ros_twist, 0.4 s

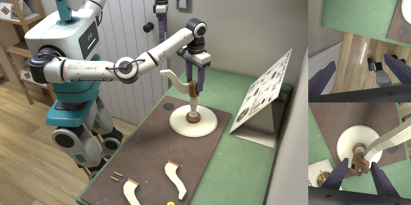R 603 -67 1023, 0 0 -100, -65 76 0, 60. L 432 297 1098, 0 0 -100, 0 -100 0, 128. Base. Camera 598 -972 1652, -15 77 -62, 99 14 -8

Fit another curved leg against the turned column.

right_twist: {linear: {x: -0.001, y: -0.001, z: 0.040}, angular: {x: 0.00, y: 0.00, z: 0.00}}
right_gripper: {position: 0.060}
left_twist: {linear: {x: 0.000, y: 0.000, z: 0.000}, angular: {x: 0.00, y: 0.00, z: 0.00}}
left_gripper: {position: 0.128}
cmd_vel: {linear: {x: 0.000, y: 0.000}, angular: {z: 0.000}}
